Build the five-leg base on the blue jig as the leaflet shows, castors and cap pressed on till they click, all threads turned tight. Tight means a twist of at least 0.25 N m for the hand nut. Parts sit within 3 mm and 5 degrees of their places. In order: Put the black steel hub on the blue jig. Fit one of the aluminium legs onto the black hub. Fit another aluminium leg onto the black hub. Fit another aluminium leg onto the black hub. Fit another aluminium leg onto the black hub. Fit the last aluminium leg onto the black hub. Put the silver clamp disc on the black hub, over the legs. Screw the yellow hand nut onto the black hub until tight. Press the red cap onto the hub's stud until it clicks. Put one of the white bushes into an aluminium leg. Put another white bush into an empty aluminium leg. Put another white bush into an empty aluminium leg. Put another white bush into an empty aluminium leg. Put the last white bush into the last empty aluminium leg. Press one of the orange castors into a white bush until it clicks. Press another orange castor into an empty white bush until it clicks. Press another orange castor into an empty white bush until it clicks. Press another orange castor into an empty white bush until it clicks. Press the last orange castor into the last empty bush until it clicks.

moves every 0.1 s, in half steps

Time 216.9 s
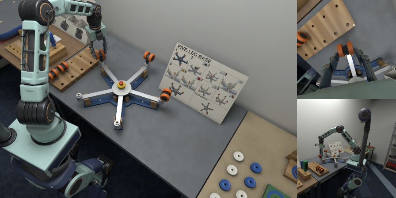C554 R436732504500600500582500557061e403621433

R499428498
R494416499500506500500
R477422493500528500500
R456442485500550500500
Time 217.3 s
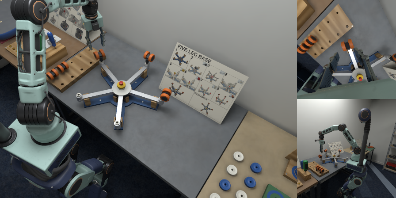C554 R432714503500600501590500544061e401615427

R436466478498570501500
R422486474497586502500
R417502473496594501500e443488475
R417510473497596500500e442490476
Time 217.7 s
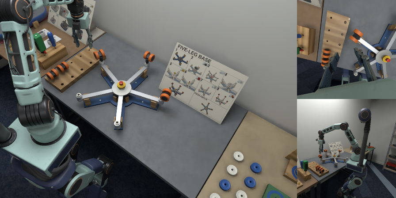C554 R415711498500600500598500481061e391611420

R417518473498596501500e447494477
R417524473497596502500e451496479
R417528473497594502500e453500481
R417530473497594502500e451500479
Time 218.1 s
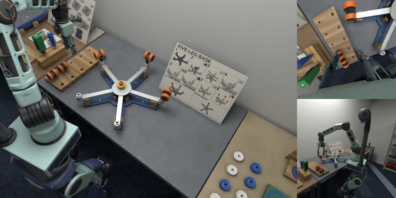C554 R397717492498600499561501420061e379610415

R418528472500594503500e450502478
R419528473500594503500
R418528472498594501500
R417528473497594502500
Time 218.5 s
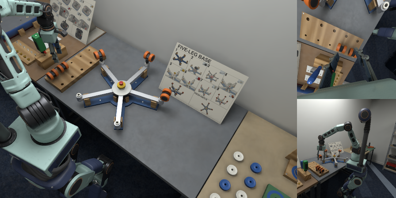C554 R381722487497600501502501400061e368611410

R421526475500590503500
R430528478500582503500e443516475
R448546482498560501500e448524492
R467562490500536500500
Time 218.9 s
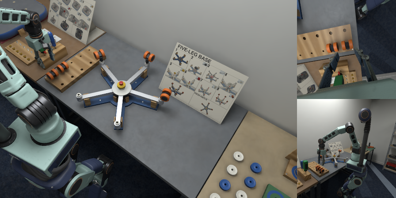C554 R364732482497600502443500418061e356615406

R486558495501518502500
R496542498
R500522500
hold
